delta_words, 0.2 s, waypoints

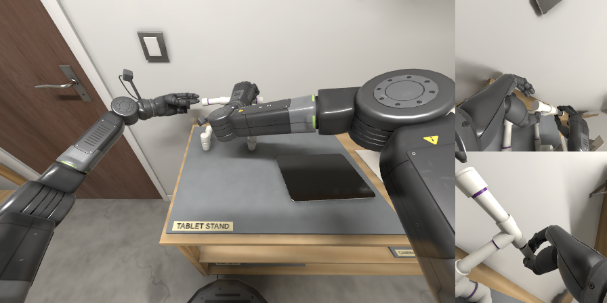R 81 260 525, 53 55 65, -1 -76 65, 15, tips 16 31 124, 23 60 125, 7 62 125, -10 43 56, -22 42 51. L -122 261 528, 100 1 0, 0 -26 -97, 43, tips 15 -18 124, 23 -76 125, 6 -76 125, -10 -40 66, -21 -40 59. Base. Head 0 35. Camera 410, 0 71 71, 100 0 0

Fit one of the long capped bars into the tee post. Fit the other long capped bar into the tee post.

R left 6 away 1 tipright 1 close 15t501516495i499492497m499492497r500500500l500500500 L right 0t500500500m500500500l500500500 B500500500 E499501
